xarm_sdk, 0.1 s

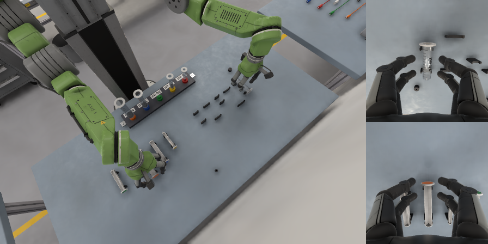R 684 -158 53, 21 0 -98, -1 -100 0, 45, tips 18 -30 146, 18 30 146, -18 30 146, -18 -30 146. L 615 378 47, 0 -1 -100, -1 -100 1, 47, tips 18 31 147, 18 -32 147, -18 -32 147, -18 32 147. Base. Camera 820 -66 675, -33 18 -93, 61 79 -7
right.set_servo_cartesian([684.2, -158.3, 52.6, -180.0, -12.1, -0.4])
right.set_gripper_position(301)
right.move_thumb(18.4, -30.3, 146.3)
right.move_index(18.4, 30.3, 146.2)
right.move_middle(-18.4, 30.5, 146.0)
right.move_ring(-18.4, -30.2, 146.4)
left.set_servo_cartesian([614.8, 377.8, 47.1, 179.7, 0.1, -0.3])
left.set_gripper_position(315)
left.move_thumb(18.5, 31.1, 146.8)
left.move_index(18.4, -31.6, 146.6)
left.move_middle(-18.4, -31.9, 146.5)
left.move_ring(-18.4, 31.9, 146.6)
base.move(0.0, 0.0, 0.0)

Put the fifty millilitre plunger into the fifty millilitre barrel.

right.set_servo_cartesian([684.6, -159.7, 38.3, -180.0, -12.2, -0.4])
right.set_gripper_position(255)
right.move_thumb(18.4, -26.4, 146.3)
right.move_index(18.4, 26.4, 146.2)
right.move_middle(-18.4, 26.5, 146.1)
right.move_ring(-18.4, -25.3, 146.4)
left.set_servo_cartesian([615.4, 377.1, 33.6, 179.7, 0.0, -0.3])
left.set_gripper_position(169)
left.move_thumb(18.5, 19.1, 146.8)
left.move_index(18.4, -19.5, 146.6)
left.move_middle(-18.4, -19.8, 146.5)
left.move_ring(-18.4, 19.8, 146.6)
base.move(0.1, 0.1, 0.0)
